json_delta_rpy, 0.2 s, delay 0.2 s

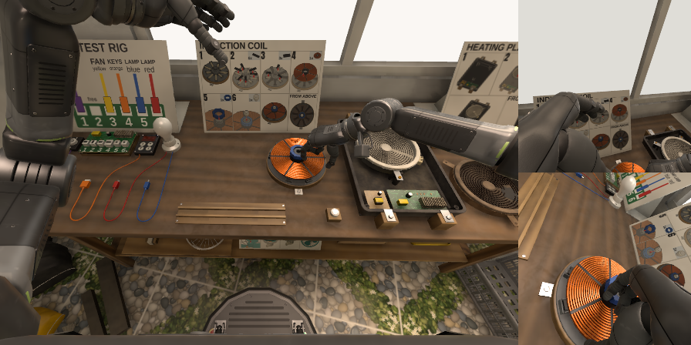R 503 -170 72, 0 0 -100, 40 92 0, 39, tips 15 8 124, 15 80 125, 7 43 74, -10 40 66, -21 39 59. L 491 59 422, 9 -73 -68, -99 1 -14, 96, tips 15 12 123, 21 -106 124, 4 -106 125, -13 -107 122, -28 -104 102. Base. Head 0 52. Camera 83 -1 586, 59 0 -81, 0 -100 0

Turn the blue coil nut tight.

{"right": {"position": {"x": 15.7, "y": 10.3, "z": -0.6}, "rotation": {"roll": 0.0, "pitch": 0.1, "yaw": 2.6}, "grip": 0.44, "index": {"index_x": 0.0, "index_y": 2.4, "index_z": 0.2}}, "left": {"position": {"x": 0.1, "y": 0.6, "z": -0.1}}}
